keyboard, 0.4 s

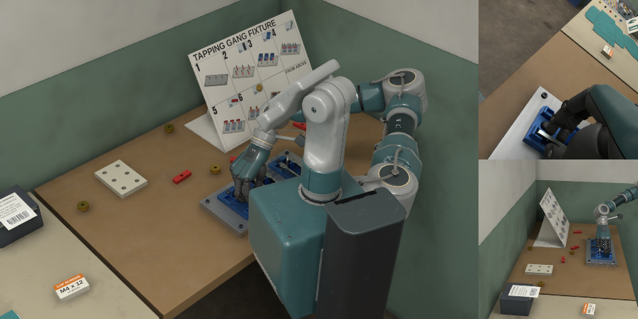R 27 1110 1235, 0 100 -9, -68 -7 -73, 7, tips 15 34 124, 24 56 125, 5 56 125, -10 42 56, -22 42 51. Base. Camera 1159, 0 62 78, 100 0 0

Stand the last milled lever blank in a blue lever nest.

> d2 r22 w1 z8 thumb 0 -2 0 index 0 5 0 middle 0 5 0 ring 0 -3 3
